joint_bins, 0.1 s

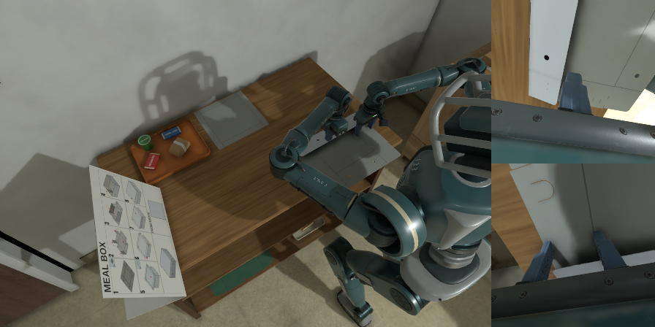R joints 88 37 -97 105 -94 82 -111, 439 -130 13, 1 0 -100, 1 100 0, 60. L joints 90 23 -86 96 -90 95 -16, 448 53 83, -1 2 -100, -100 -2 1, 0. Torso joints 298. Base. Camera -83 639 1075, 51 -22 -83, -50 -86 -8

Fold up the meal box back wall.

128 128 128 128 128 128 128 138 126 128 127 128 126 126 128 0 128 128 128 128
